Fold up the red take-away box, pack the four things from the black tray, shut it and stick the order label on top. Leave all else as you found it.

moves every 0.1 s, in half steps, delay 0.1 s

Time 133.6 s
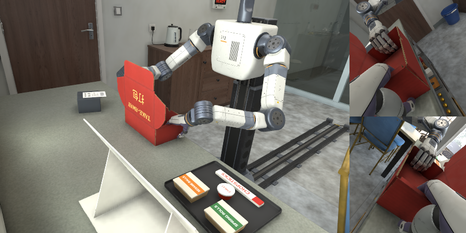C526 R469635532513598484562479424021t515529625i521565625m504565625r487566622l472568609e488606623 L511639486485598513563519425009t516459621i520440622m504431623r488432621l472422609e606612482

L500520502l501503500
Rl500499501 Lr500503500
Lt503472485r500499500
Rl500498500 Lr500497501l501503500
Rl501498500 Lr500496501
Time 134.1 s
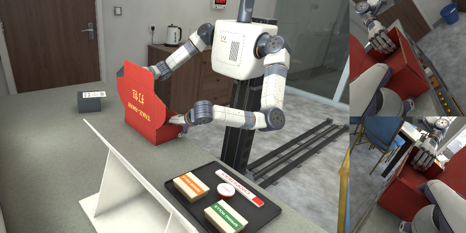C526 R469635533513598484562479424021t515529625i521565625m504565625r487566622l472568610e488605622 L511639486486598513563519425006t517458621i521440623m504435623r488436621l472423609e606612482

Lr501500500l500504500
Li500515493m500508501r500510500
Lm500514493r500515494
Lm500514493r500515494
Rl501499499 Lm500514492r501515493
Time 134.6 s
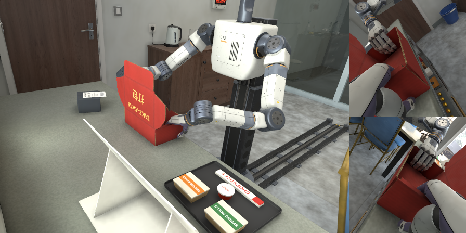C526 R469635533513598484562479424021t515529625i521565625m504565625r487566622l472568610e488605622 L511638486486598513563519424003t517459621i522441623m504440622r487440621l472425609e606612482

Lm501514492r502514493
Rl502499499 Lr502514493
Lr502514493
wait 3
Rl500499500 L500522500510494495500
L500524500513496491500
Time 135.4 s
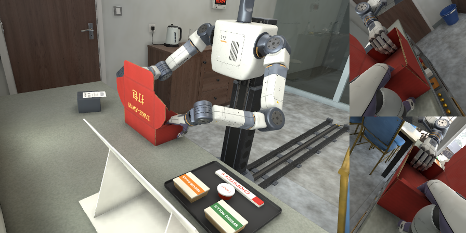C526 R469636533513598484562479424021t515529625i521565625m504565625r487566622l473567609e488605622 L511638486486598513563519425003t516459621i522441622m505441622r487441620l472425609e606612482

L498526500515496487500
Rl500499501 L498528498515494485500
L500530498517494485500
L500530498517494485500
Rl501499500 L500532498515494487500
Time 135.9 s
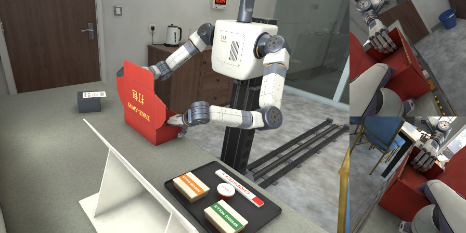C526 R469635533513598484562479424021t515529625i521565625m504565625r487566622l472568610e488605622 L511638486492598518563519425003t516460622i522442622m505442621r487442619l472425609e603610482

Li499513494
Li499514493
hold
hold
R498478500l501499499 L504530498504492496500t499508503i497495504m499494505r500494503l500506501
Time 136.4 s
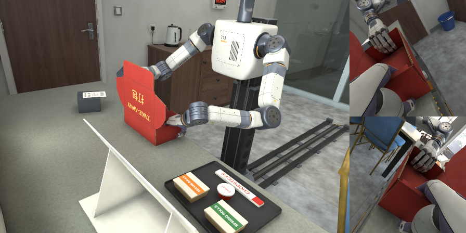C526 R469635533513598484562479424021t515529625i521565625m504565625r487566622l472567610e488605622 L511638487494598519564519425003t516461622i524443622m505442621r487443619l472426609e601610481

R500450498 L504526498498494500500t499509502i496494504r500493503l500507501
R505418488 L506524500494494502500t499510503i496494504m499493505r501493503l500508500
R514412473498504498500 L506522502492496503500t498513503i497495502l501508500
R532430444496508496500l499501500 L506520500488498505500t498513504i498495502m499494504r501500500l502508499
R547462419492512493500 L506520500486500507500t498513503i499495501r500502499l502507500
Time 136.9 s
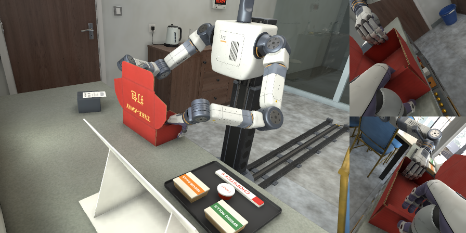C526 R471620530513598483561478423023t515527625i521565625m504565625r487566622l473566609e486603622 L511638487490599513564516425011t516464623i520439626m504438625r488435622l472436609e604611482

R561484400490514493500 L504520502483500509500t499513503l501500500
R567494392490512493500t503517498 L504520504483500509500i501494501m500497501l499496500
R572500384492510493500t506528498 L502520504485500509500
R572508380493508491500t509535499 L500520504488502507500t500491500i501499500m501501499
R578514377491504491500t517554498 L495520512492502505500t498485499i501498500m501503498
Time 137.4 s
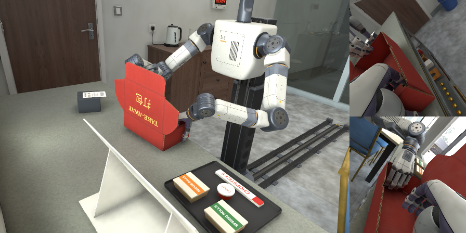C526 R480615510512597477551474418062t498487620i521565625m504565625r487566622l472567609e488604610 L513637485482598499564510424038t517488626i519437626m503434627r488437621l472436609e610612481

R591522370491500489500t525561500e527498422 Lt497482498i501500500m500504498r500504500l500503500
R498502498500500500500t534567501e500500502 L498504496500500500500t496475497i501504499m500505498r500507500l500507500
Rt546576505 L492504495500500496500t495469497i501507499
Rt508508498 Lt503483497i500509497m500503499
Rt497485505 Lt503491498i500508497
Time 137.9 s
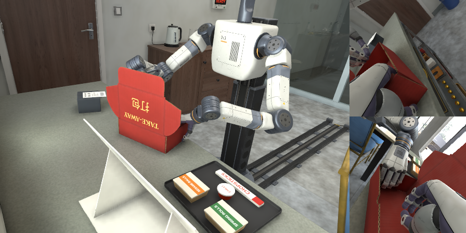C526 R481615503511597477549474417001t521549617i521565625m504565625r487566622l472567609e489603604 L514637483479598498563512423016t515470624i521439625m504440625r488444621l472442609e614612481

R502502500t493480507 Lt503494499i499507498m500502500
Lt502494499
hold
R505498490500496498500t499495501i500503500m500503500r500503500l500503500 L498500502500496500500t500498499i500502499
R522492465500486498500 L500500500500488498500t499500500i500500499m500499500
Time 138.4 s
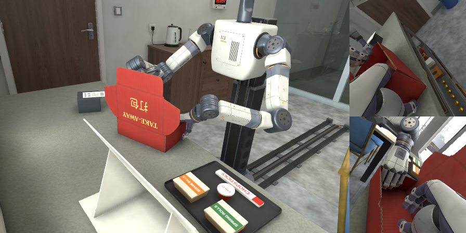C526 R481616504512596476549474417020t515530624i521565625m504565625r487566622l472567609e490603604 L514637483480598497563511423008t518466623i520443624m504442625r488444621l472442609e613612481

R538486438498478496500 L502500498500480496500t499501500
R545486427498474496500 L502500494502478496500
R543488429498476496500 L502500496502476496500
R540492434498478496500 L500500498502476496500
R536496440498482498500 L500498500500476496500
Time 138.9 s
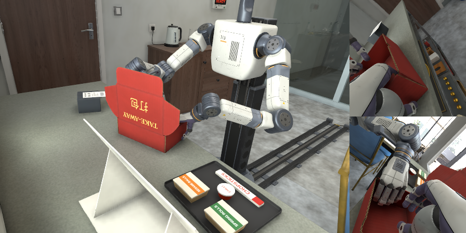C526 R491613489519596478562471427027t515526625i521568625m504568625r487569622l472570609e491597589 L514637483483599495576510435012t517468624i520441624m504441625r488444621l472442609e615613482

R533502448498488498500 L500498498500478496500t501498499i501501500
R531508452498492500500 L502500498500482496500
R529512456498494500500 L500500498500490498500
R529512456500494500500e512472463 L500500500500496500500
R529512456500494500500e506464464 Lt501497500
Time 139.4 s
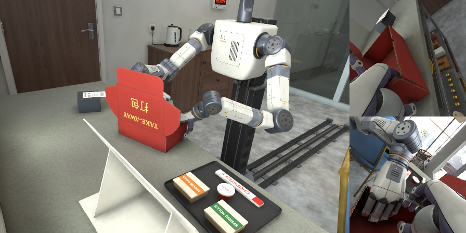C526 R499614477523595479568469434027t515526625i521568625m504568625r487569622l472570609e496591576 L515636482487599494584508447011t517468623i521442624m504441625r487443622l472442609e616614483

R522510463500494500500e506466470
R511506481
Lt501497499
Lt501497499r500502499
hold
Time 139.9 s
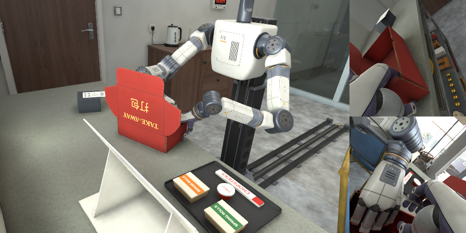C526 R502615471523595480571469436027t515526625i521568625m504568625r487569622l472570609e498585570 L515637482487599494584508447011t517467624i521442624m504441625r487443622l472442609e616614483

Li499500500
hold
R502500500 L502498500
L504496502
R502498500 Lr501502499
hold
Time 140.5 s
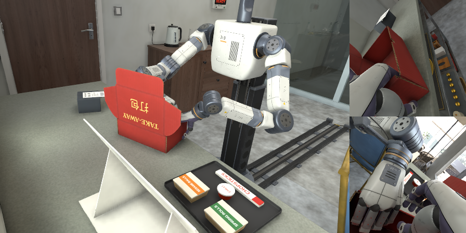C526 R503615471523595480570469436027t515526625i521568625m504568625r487569622l472570609e498585570 L515636482487599494584508447010t517467623i520442624m504441625r487443621l472442609e617614483

hold
hold
R500510500 Lt498502501i501501502m500504501r499500500l500505500
R500520498e498500502 L500502500r499499500
R500526498e498500502 Lt498502501i501502501
R498522498e496496502 L500502500i500506500m500506500l501499500
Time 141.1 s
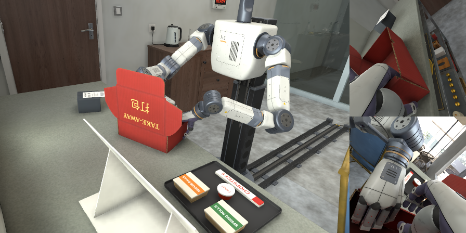C526 R503617471523595480570469436027t515526625i521568625m504568625r487569622l472570609e498585570 L515636482487599494584508447011t517469624i521442626m504443626r487443621l472445609e617614483

R500520498e498496502 L500502500i500507500
R500518500 Lt499496499i500503499m500501499l501501500
R500522500 L500502500t500491498i499502498m500500498l500501500
R500528500i499499501e500502502 L498504500t501486497i499502498m500500499
R500532498m499501501e500498502 Lt502485496i499503498m500502499r500501500l500501500
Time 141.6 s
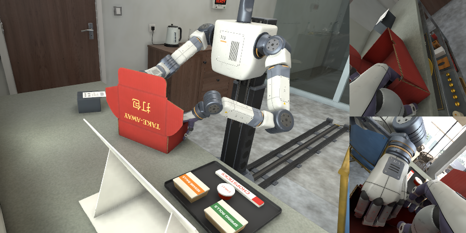C526 R503620471524595479570468436027t515526625i521569625m504567625r487569622l472570609e497584570 L515637483487599493584508447008t515470625i521447625m504447625r487443621l473446609e617614483

R498536500e500500502 L498504500
R498534500m499504503 Li500505498m501504498
L496504500
R498534500i500495499m500505503
Rm500505503 Ll500501500
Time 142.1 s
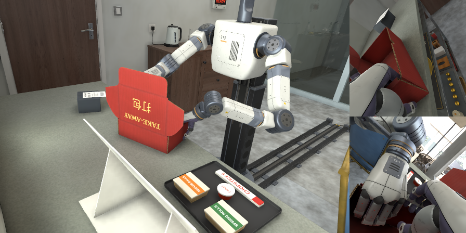C526 R503621471525594478570467437027t514526625i521571626m504566624r487569622l472570609e496584570 L516637482486599493584508447005t515467624i521447625m504447625r487443621l472446609e617614483

Ri500493499m500505503 Lr500501500
Rm500506503
Ri499491498
Rm500506503
Ri499490498m500507504
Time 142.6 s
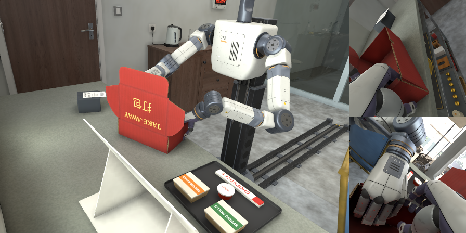C526 R503621471525594477570466437028t514526625i521572626m504566624r487569622l472570609e496584571 L516637482487599493584508447005t515467624i521447625m505447625r487444621l472447609e617614483

Ri499489498 Lt504478492i499509496m500506497r501502499l501502499
Ri499488498 Lt506466484i499516493m500510495r501504499
Rm500509504 Lt507461480i499519491m500511494
Ri499487497 Lm501511494r500503499
Rm499510504 Lm501511494r500503499
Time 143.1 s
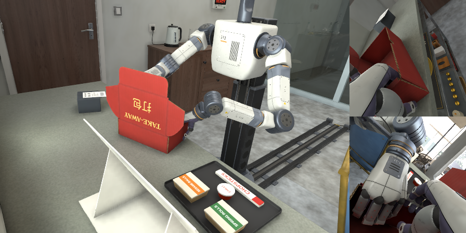C526 R503621471525594477570466437027t514526625i521571626m504565624r487569622l472570609e496584571 L516637482487599493584508447003t516466624i523448625m504448625r488447621l473447609e617614483

Ri499486497 Lt507462480
R498536500m499511505 Lm500512494
R496540500i499485497
R496546502i499484496m500512505e502500498 L496504500
R496552502m500513505 L494506498
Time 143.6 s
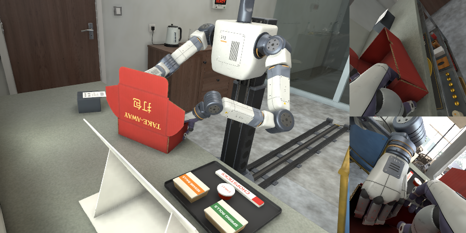C526 R503621471525594477570466437027t514526625i521571626m504565624r487569622l472570609e496584571 L516637483487599493584508446003t515466624i519447625m503448625r488447621l472447609e617614483

R494554502i499483496
Ri499482496
Ri499481495m500514505 L494508498
Ri499480495 Lt508462480r501503499l500502500
Ri499479494m499514505
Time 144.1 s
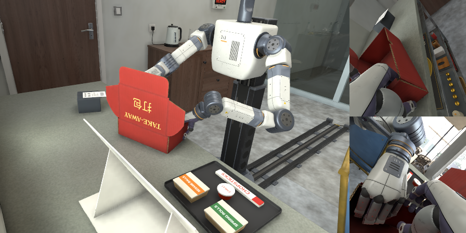C526 R503621471526594476570465438028t514526625i521572626m504566625r487569622l472570609e496583571 L516637483486599493584508446003t515466624i519448625m503448625r488447621l472448609e617614483

hold
Ri499478494m499515505
Ri499477493 Lt509462480l501503499
hold
R496548502t501494500i498482494m499522504r500505500l500506500 Lt508464483i500516493m502511494
R496520502t501482500i498495497m499532503r501513500l500518501e490488505 Lt508468485i501514494m502509494r500502499
R496486504510500507500t500482500i498498498m499535502r501513500l501515501e475474510 Lt507471488i499511495m502509495
R493442508508502505500i498497498m499537501r500513500e465466520 Lt505473489i496509496m502507496l499501500
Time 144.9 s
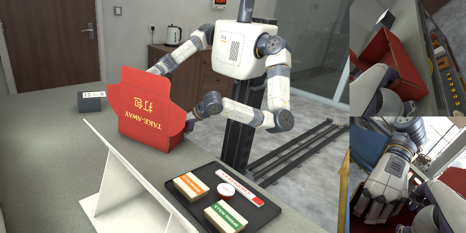C526 R502621471525594478570466437044t515516625i521577626m504574625r488577622l472583610e495583571 L515637482486599493584508446003t517467624i524448625m503449624r488448620l472450609e617614483

R491410519504504502500i499502499m499524497l501503499 Lt504475491i497508497r499500500
R472418554502516502500i501513501m500494498 Lt504477491l502502500
R456452587502526502500i501513502m501484500 L500508502t503481493i499512495l501501500
R445480607502534500500i501510501m501483500 L490508505500506498500i499513495r501501500
R443486611500534498500i501504500 L478506507500512498500t502482494
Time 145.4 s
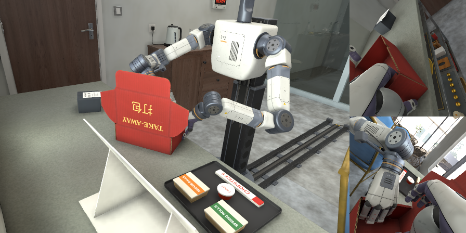C526 R496606483520595477562470428066t515507625i520584625m504592625r487586622l473588609e483580585 L515637482486599493584508446003t518464624i521445626m505447625r487448620l472450609e617614483

R439490608496536498500 L471504508498516498500i499511496
R435494604494536498500m500499500 L470504506498518498500t501482494m500507497
R433498602494536498500 L470504506498518498500t500482493m500506497
R429500602494536496500 L467502508500518498500m500505497
R429502600492536495500 L467500508500518498500
